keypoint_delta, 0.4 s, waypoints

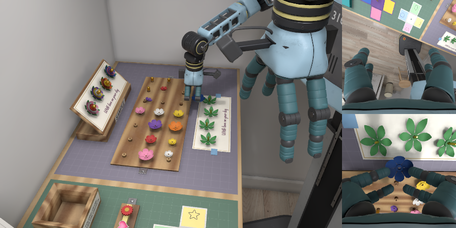R 67 683 944, 0 100 -1, -13 -1 -99, 29, tips 19 -22 109, 19 23 110, -19 15 107, -19 -17 107. L 138 275 338, 0 100 0, -20 0 98, 112, tips 19 66 131, 19 -66 131, -19 -66 131, -19 66 131. Base. Camera 715, -1 62 78, 100 2 0

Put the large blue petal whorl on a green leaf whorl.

R544507536500499487502500516t500503498i500495497m500501500r500500500 L501500500499500500499500500 B500500500
